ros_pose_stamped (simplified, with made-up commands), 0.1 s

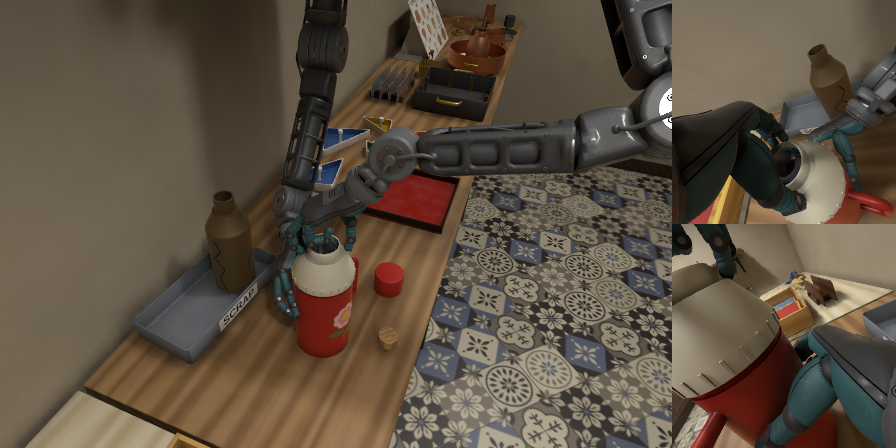R 394 83 107, -2 88 -48, 100 3 0, 96, tips 15 -14 122, 21 103 125, 4 100 125, -12 96 122. L 388 103 255, 0 0 -100, -73 68 0, 69, tips 15 -5 124, 24 -89 125, 6 -89 126, -10 -40 66. Base. Camera 815 550 802, -55 -55 -63, -72 70 3
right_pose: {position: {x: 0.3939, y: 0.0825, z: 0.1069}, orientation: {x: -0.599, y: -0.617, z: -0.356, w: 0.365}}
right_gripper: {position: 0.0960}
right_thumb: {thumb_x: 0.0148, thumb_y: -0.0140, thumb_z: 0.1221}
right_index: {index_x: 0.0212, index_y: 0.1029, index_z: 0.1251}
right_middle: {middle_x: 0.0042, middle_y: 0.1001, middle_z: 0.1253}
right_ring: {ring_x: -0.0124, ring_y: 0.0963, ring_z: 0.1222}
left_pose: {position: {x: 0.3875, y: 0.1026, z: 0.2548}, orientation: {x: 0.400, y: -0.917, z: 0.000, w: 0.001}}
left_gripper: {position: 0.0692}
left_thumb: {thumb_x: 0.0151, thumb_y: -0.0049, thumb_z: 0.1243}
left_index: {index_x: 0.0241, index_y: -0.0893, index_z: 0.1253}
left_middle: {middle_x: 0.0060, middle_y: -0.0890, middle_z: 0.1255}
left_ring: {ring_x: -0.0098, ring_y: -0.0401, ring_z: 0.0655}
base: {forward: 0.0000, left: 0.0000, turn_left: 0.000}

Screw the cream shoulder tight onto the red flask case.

right_pose: {position: {x: 0.3931, y: 0.0825, z: 0.1065}, orientation: {x: -0.599, y: -0.618, z: -0.358, w: 0.363}}
right_gripper: {position: 0.0852}
right_thumb: {thumb_x: 0.0123, thumb_y: 0.0347, thumb_z: 0.1233}
right_index: {index_x: 0.0209, index_y: 0.0708, index_z: 0.1288}
right_middle: {middle_x: 0.0044, middle_y: 0.0799, middle_z: 0.1242}
right_ring: {ring_x: -0.0115, ring_y: 0.0901, ring_z: 0.1230}
left_pose: {position: {x: 0.3882, y: 0.1018, z: 0.2548}, orientation: {x: 0.596, y: -0.803, z: -0.001, w: -0.003}}
left_gripper: {position: 0.0693}
left_thumb: {thumb_x: 0.0149, thumb_y: -0.0047, thumb_z: 0.1243}
left_index: {index_x: 0.0241, index_y: -0.0901, index_z: 0.1253}
left_middle: {middle_x: 0.0060, middle_y: -0.0888, middle_z: 0.1255}
left_ring: {ring_x: -0.0099, ring_y: -0.0406, ring_z: 0.0649}
